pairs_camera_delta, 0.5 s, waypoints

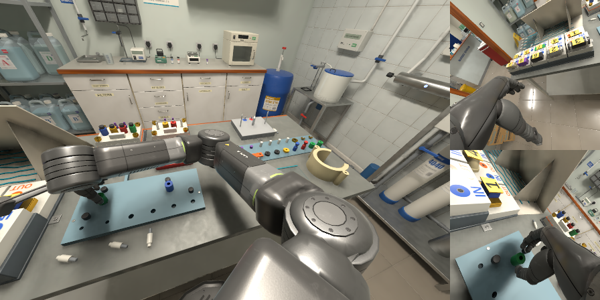R -375 129 436, -10 73 68, -74 -51 44, 37, tips 15 21 124, 23 73 125, 7 72 125, -10 40 66, -21 39 60. L -521 295 -177, -7 75 66, 74 48 -47, 96, tips 15 12 123, 21 -106 124, 4 -106 125, -13 -107 122, -28 -104 102. Base. Head -48 38. Camera 473, 8 -75 -66

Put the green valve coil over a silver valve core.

R: position x=-1 y=+10 z=+9 grip=-17 thumb thumb_x=+0 thumb_y=+7 thumb_z=+0 index index_x=+0 index_y=-9 index_z=+0 middle middle_x=+0 middle_y=-9 middle_z=-1 ring ring_x=+0 ring_y=+0 ring_z=+0 little little_x=+0 little_y=+0 little_z=+0 | L: position x=+1 y=-1 z=+0 rotation rx=+0.0 ry=-0.1 rz=+0.2 | base forward=+0 left=+0 turn_left=+0.0
